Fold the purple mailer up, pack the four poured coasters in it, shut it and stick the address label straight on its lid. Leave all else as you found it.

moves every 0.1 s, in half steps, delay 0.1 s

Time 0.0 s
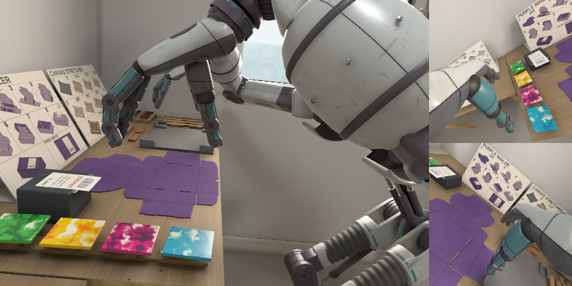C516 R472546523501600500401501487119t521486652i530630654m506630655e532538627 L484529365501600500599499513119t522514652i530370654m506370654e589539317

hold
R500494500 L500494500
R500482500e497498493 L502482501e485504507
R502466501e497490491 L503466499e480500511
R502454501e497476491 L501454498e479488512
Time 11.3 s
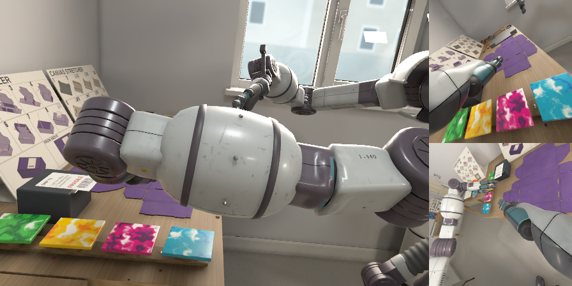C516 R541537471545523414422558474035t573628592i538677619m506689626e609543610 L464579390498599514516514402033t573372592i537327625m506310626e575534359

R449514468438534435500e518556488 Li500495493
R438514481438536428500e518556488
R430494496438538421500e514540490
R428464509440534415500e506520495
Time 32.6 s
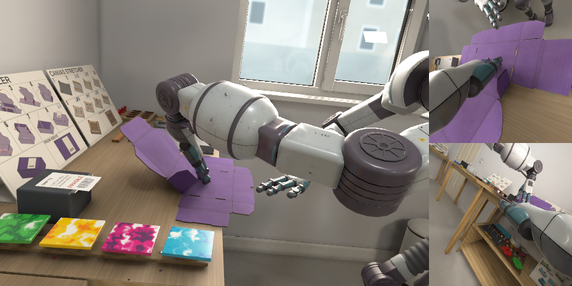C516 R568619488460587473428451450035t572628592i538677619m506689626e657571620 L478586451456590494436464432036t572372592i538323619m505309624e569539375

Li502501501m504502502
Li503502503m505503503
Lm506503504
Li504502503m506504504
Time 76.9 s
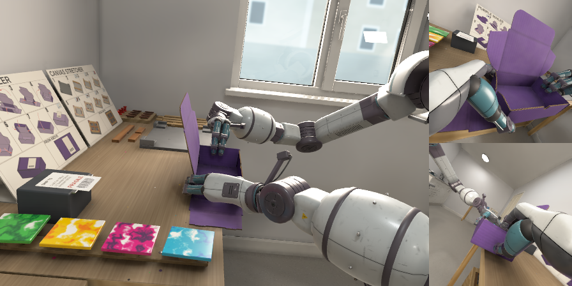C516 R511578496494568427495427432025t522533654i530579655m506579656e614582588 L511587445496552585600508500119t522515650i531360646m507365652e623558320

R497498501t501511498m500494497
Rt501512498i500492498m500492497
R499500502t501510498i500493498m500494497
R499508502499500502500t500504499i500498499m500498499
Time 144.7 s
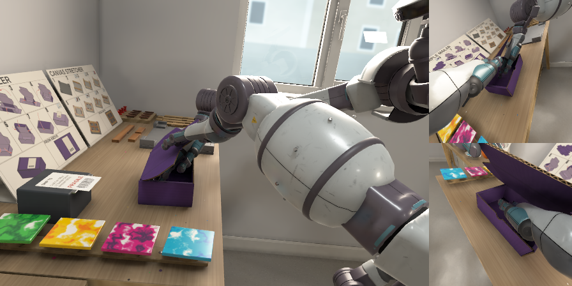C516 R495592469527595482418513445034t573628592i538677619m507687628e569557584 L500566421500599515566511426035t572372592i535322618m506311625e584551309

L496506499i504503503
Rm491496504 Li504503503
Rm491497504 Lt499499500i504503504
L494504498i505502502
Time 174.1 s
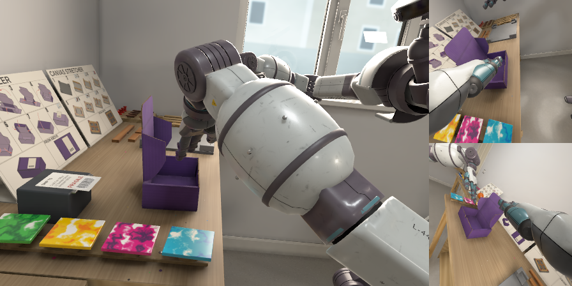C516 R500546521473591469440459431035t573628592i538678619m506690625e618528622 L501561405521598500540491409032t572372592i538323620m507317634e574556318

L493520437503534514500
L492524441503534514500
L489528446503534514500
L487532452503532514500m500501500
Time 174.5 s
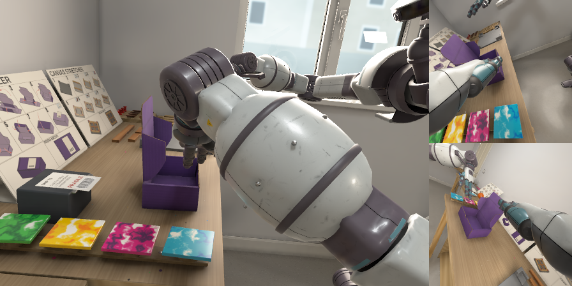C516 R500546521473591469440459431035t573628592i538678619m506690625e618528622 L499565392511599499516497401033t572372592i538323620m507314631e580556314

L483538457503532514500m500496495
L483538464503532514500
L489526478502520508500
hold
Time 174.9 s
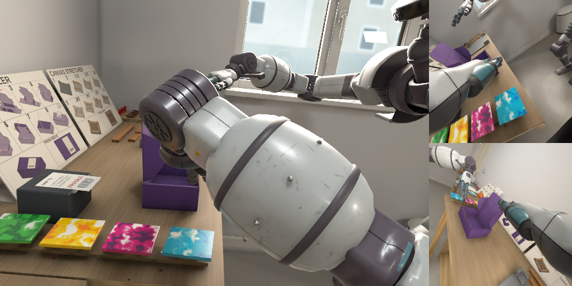C516 R500546521473591469440459431035t573628592i538678619m506690625e618528622 L496573384500600501493501400033t572372592i538323620m507314631e582558313

Lm500501500
hold
Lm500496494
hold
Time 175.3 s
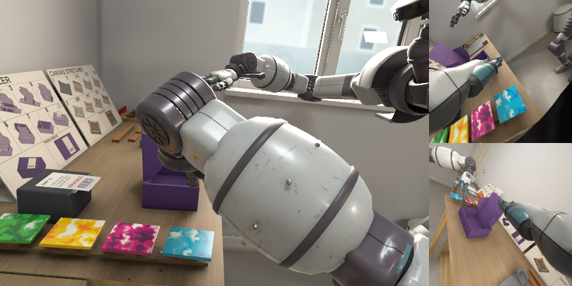C516 R500546521473591469440459431035t573628592i538678619m506690625e618528622 L496573383500600500492500400031t572372592i538323620m507318635e582559313

R503500499
R504498501 L502498501
hold
Lm500501500
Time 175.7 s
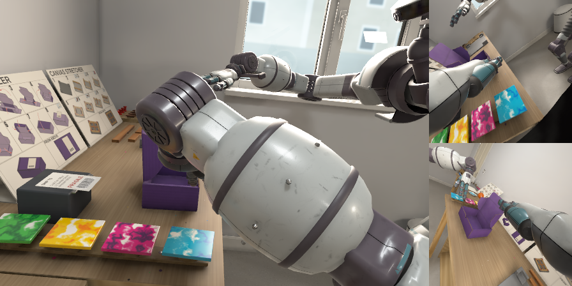C516 R500546521473591470440459431035t573628592i538678619m506690625e618528623 L496573383500600500492500400033t572372592i538323620m507314631e582558313

Lm500496495
hold
Lt502500501i499501501
Lt517514508i498508509m500500499
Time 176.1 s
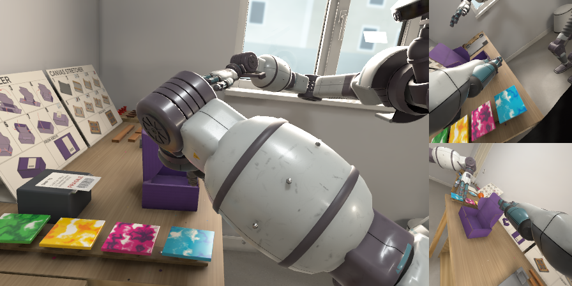C516 R500546521473591469440459431035t573628592i538678619m506690625e618528623 L496573383500600500492500400033t572372592i538323620m507314631e582558313

Lt527546529i496521520m499516512
Lt510580549i494531525m499533520
Lt464604552i494538523m499547518
Lt426595532m500533510
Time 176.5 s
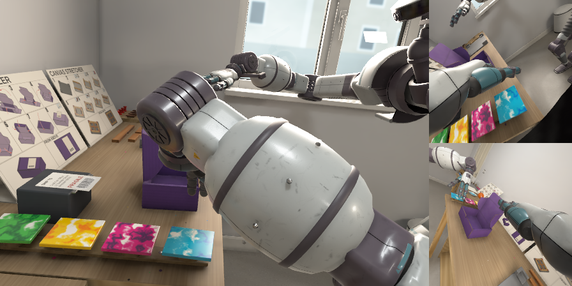C516 R500546521473591469440459431035t573628592i538678619m506690625e618528623 L496573383500600500492500400068t595433632i532350644m506341649e582558313

Lt442559510i499514506
L502500501t466528497m500508500
Lt488511497m500505500
Lt493505498
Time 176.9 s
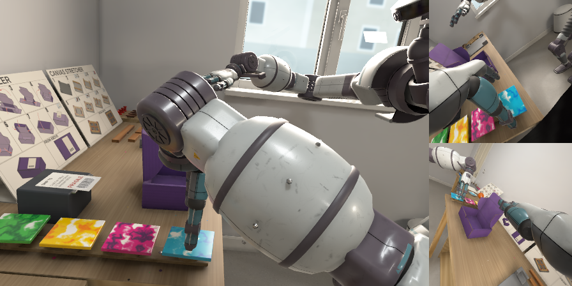C516 R500546521473591469440459431035t573628592i538678619m506690625e618528623 L496573383500600500492500400119t526511653i530370653m506368654e582558313

Lt497502499
Le500488493
Le502468482
Le504452473
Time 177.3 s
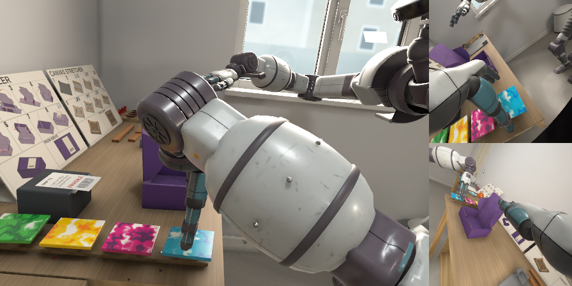C516 R500546521473591469440459431035t573628592i538678619m506690625e618528623 L496573384500600500492500400119t521514652i530370653m506370655e583555311

L501498498500500500500e505448472
Le507448473
Le504448476
Le505450479
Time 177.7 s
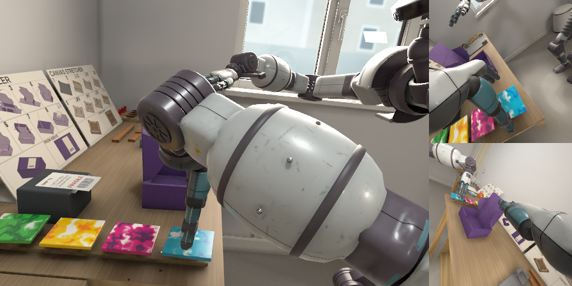C516 R500546521473591470440459431035t573628592i538678619m506690625e618528623 L496573383500600500492500400119t521514652i530370653m506370655e584544306

Le502452482
Le505452482
Le503454485
hold
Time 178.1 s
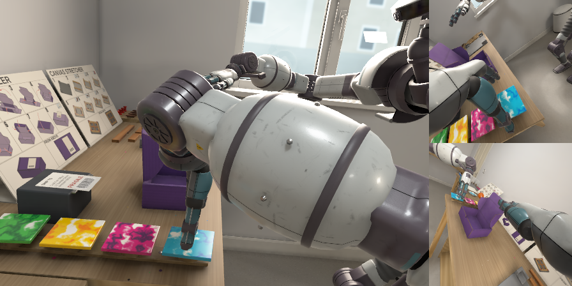C516 R500546521473591470440459431035t573628592i538678619m506690625e618528623 L496573383500600500492500400119t521514652i530370653m506370655e584534302

Le501484496
hold
hold
hold
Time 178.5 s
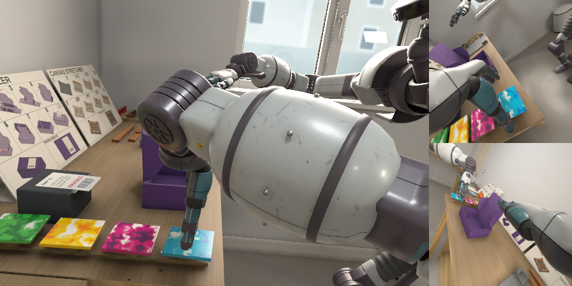C516 R500546521473591469440459431035t573628592i538678619m506690625e618528623 L496573383500600500492500400119t521514652i530370653m506370655e584532302

L500532500500502500500t500494502i500508502m500503500
L501558498500504500500t500490502i500511502m500507500
L499554497t500488501i500512501m500509500
L498528499t500490500i500511500m500510500
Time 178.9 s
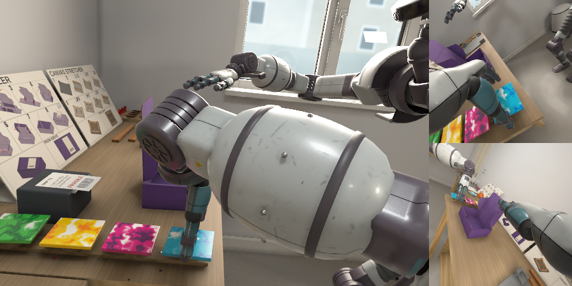C516 R500546521473591470440459431035t573628592i538678619m506690625e619528623 L496580383500600500490500400108t521506654i530380655m506375655e585534302

L500512500t500491499i500509499m500510500
Lt500502500i500509500m500511500
L500500500i500503500m500511500
Lt500493500i500503500m500500499
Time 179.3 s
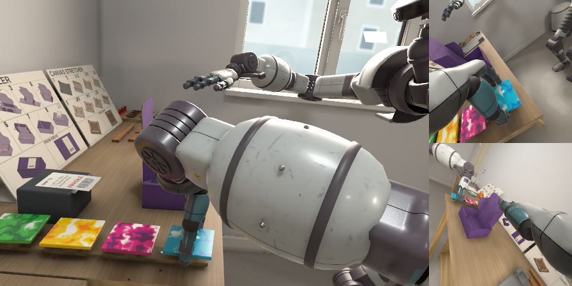C516 R500546521473591469440459431035t573628592i538678619m506690625e618528623 L496583383500600500490500400089t521500653i530392655m506389655e585536302

Lt501478500i500509500m500501500
Lt501467498i499516499m500504499
Lt502469498i499521499m500507500
Lt502468497i499525498m500510499
hold
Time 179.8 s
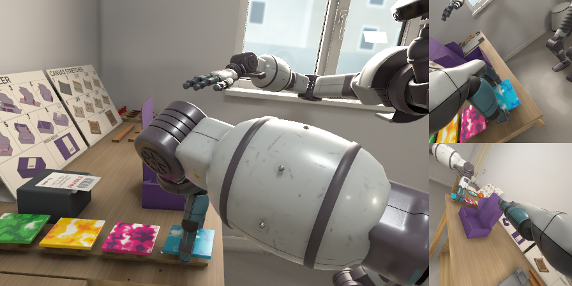C516 R500546521473591469440459431035t573628592i538678619m506690625e618528623 L496583383500600500490500400082t521493653i530391655m506390654e585536302

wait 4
L500470500
L500440507
L497430539500492500500e481478506
L495442574500486500500e470484516
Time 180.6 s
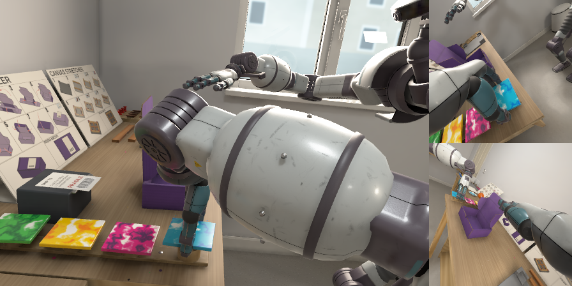C516 R500546521473591470440459431035t573628592i538678619m506690625e618528623 L496575384500600500491500400082t521493653i530391655m506390654e583533303

L492456596500484500500e460494526
L492470604500486500500e452500535
L491484605500490500500e448504540
L491492605502494501500e448510544
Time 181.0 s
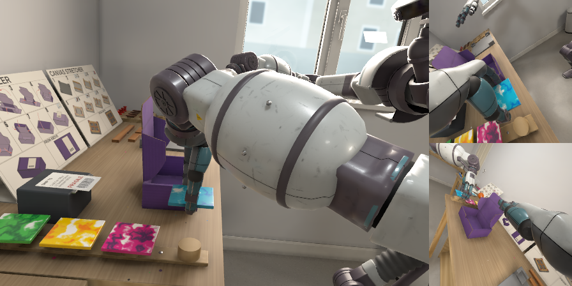C516 R500546521473591470440459431035t573628592i538678619m506690625e618528623 L494567405500600499502499400082t521493653i530391655m506390654e573532310

L489496607502496501500e446512550
L489500607e445512555
L486502605e444510561
L482506600e445510562
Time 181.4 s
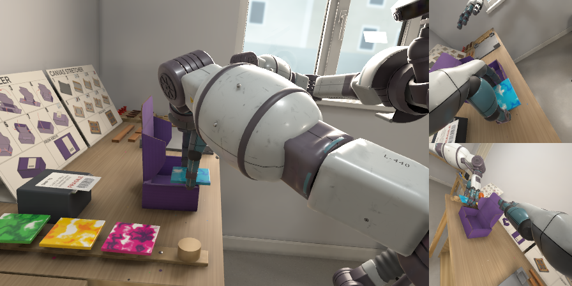C516 R500546521473591470440459431035t573628592i538678619m506690625e618528622 L492566425500600499504499400082t521493653i530391655m506390654e564534319

L475508592e450508562
L469512583e454510563
L462514576e456508564
L462518569e461508560
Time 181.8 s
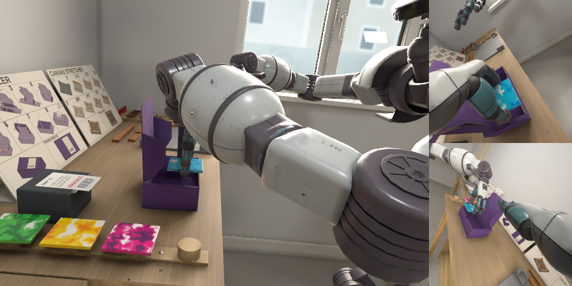C516 R500546521473591470440459431035t573628592i538678619m506690625e618528623 L486568447501600499504499400082t521493653i530391655m506390654e549536336

L475512543
hold
hold
hold
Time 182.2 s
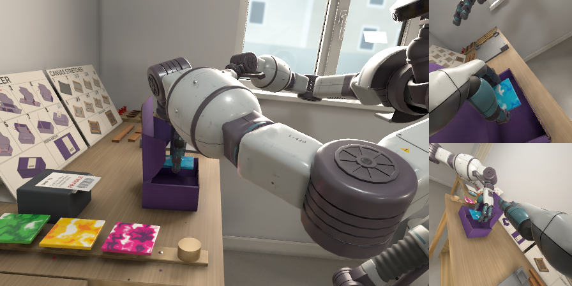C516 R500546521473591469440459431035t573628592i538678619m506690625e618528623 L482570455500600499504499400082t521493653i530391655m506390654e546537341

hold
hold
L496528509
L496554517
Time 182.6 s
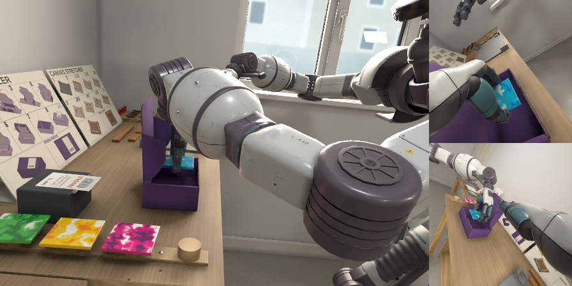C516 R500546521473591469440459431035t573628592i538678619m506690625e618528623 L481571455500600500504500400082t521493653i530391655m506390654e546538342

L498566513
L497558505
L500550500
L500538500e507512497
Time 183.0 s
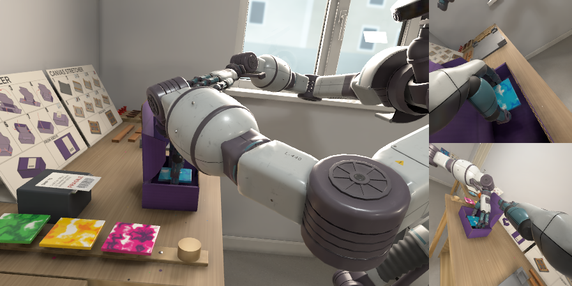C516 R500546521473591470440459431035t573628592i538678619m506690625e618528623 L481583457500600500504500400082t521493653i530391655m506390654e547543344

L502522501
hold
L500500500
hold
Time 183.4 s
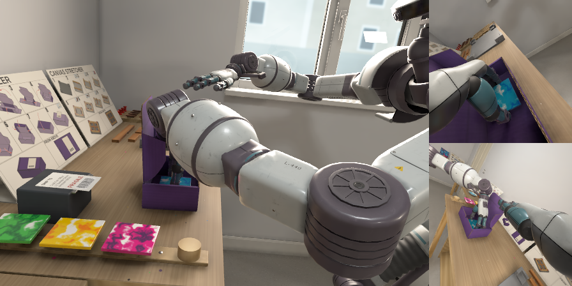C516 R500546521473591469440459431035t573628592i538678619m506690625e619528623 L481588457500600500504500400082t521493653i530391655m506390654e548545343

Lt502476498i500519499m500507499
Lt501492500i500506500m500502500
Lt500500501i500499500m500499500
Lt500500501
Li500499500m500499500
Lt500500499i500499500m500499500
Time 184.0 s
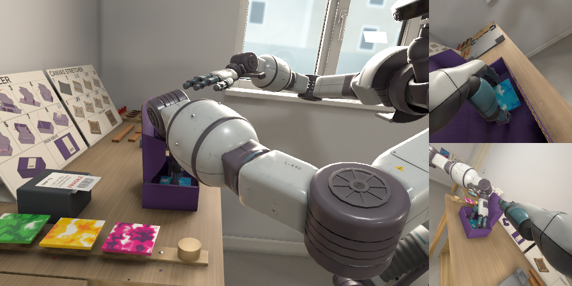C516 R500546521473591469440459431035t573628592i538678619m506690625e619528623 L481588457500600500504500400086t521496654i530390655m506389654e548545343

Lt500502499i500497500m500497500
Lt500506499i500493500m500493500
Lt500509500i500491500m500491500
Lt500508500i500492500m500492500
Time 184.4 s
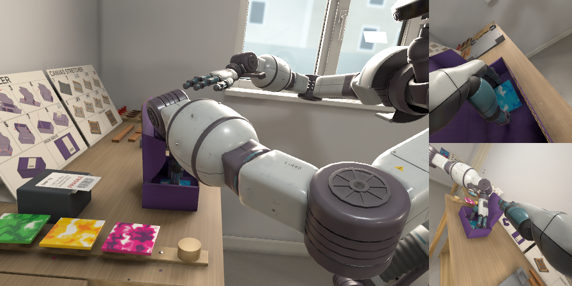C516 R500546521473591469440459431035t573628592i538678619m506690625e619528623 L481588457500600500504500400095t521500653i530384655m506384654e548545343

hold
hold
L500494500
L500466500
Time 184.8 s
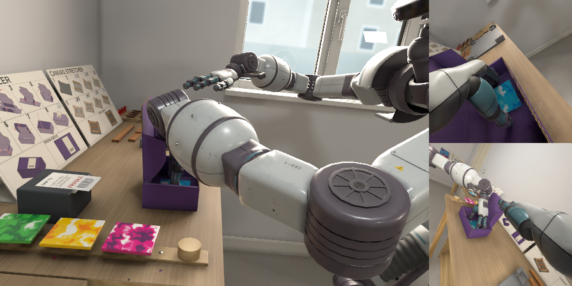C516 R500546521473591469440459431035t573628592i538678619m506690625e619528623 L481588457500600500504500400108t521506653i530378655m506378654e548545343

L501432498
L506414487
L513418470e505460472
L527440443e524468448
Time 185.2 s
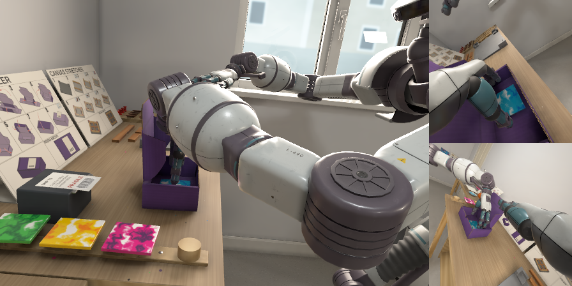C516 R500546521473591469440459431035t573628592i538678619m506690625e619528623 L481576456500600500504500400108t521506653i530378655m506378654e547540342

L538466420e542480429
L540486406
L531492402
L518496400
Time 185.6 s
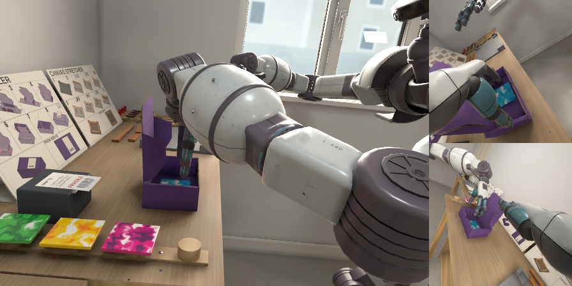C516 R500546521473591469440459431035t573628592i538678619m506690625e619528623 L488567440499600500504500400108t521506653i530378655m506378654e555535329

L509498399e554490440
L504500396e553488444
L501500396e551488450
L493500398e546492459
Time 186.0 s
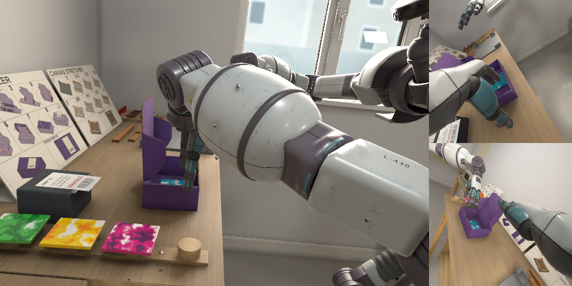C516 R500546521473591469440459431035t573628592i538678619m506690625e619528623 L491566416499600500504500400108t521506653i530378655m506378654e569533313

L482500400498502499500e533490469
L468502405498504499500e520492482
L454502412498506499500e502494497
L439514429498506499500e484500513
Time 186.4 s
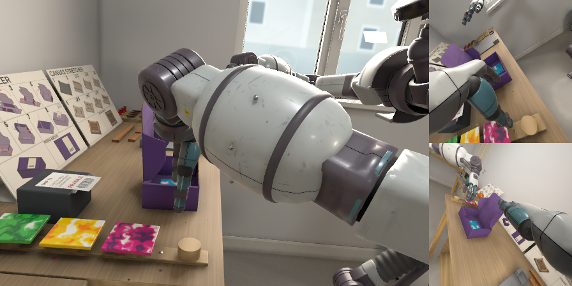C516 R501546521473591469440459431035t573628592i538678619m506690625e619528623 L488566397499600501503501400108t521506653i530378655m506378654e574532308

L431528448498506499500e469506527
L429544466497506501500e461512536
L433552481497506501500e460514540
L458536493
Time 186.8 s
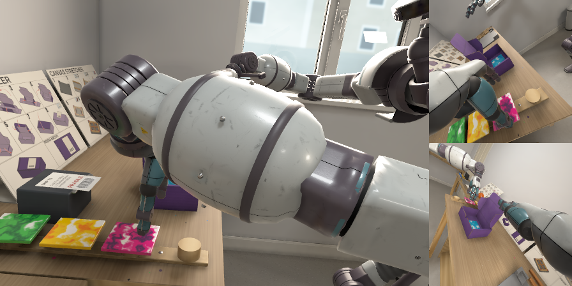C516 R500546521473591470440459431035t573628592i538678619m506690625e618528623 L474571385500600501498501400108t521506653i530378655m506378654e569533313

L484512499
hold
hold
hold
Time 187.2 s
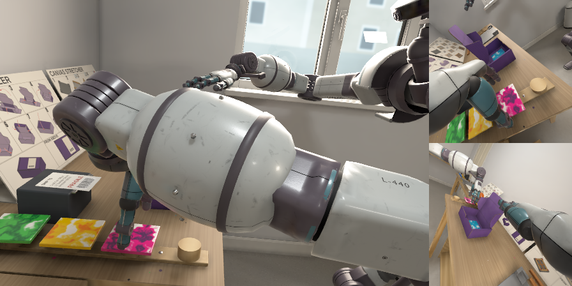C516 R500546521473591470440459431035t573628592i538678619m506690625e619528623 L469576384500600500497500400108t521506653i530378655m506378654e566534317

hold
L499502502
hold
L499500502
